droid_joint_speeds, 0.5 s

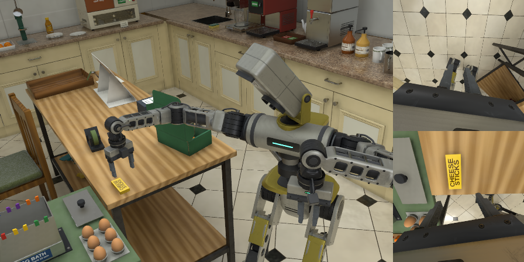R joints 121 100 -110 80 -96 99 -98, 286 -632 914, 0 1 -100, -98 20 0, 79. L joints 110 49 -83 113 -69 104 -102, 372 185 1052, 1 0 -100, 18 -98 0, 26. Torso joints 352. Base. Camera 1188 442 1781, -71 -53 -46, -56 82 -8

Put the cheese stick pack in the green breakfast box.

[-0.17, -0.10, -0.17, -0.44, 0.14, -0.33, -0.02, 0.28, 0.00, 0.00, 0.00, 0.00, 0.00, 0.00, 0.00, 0.76, 0.000, 0.000, 0.000, 0.000]
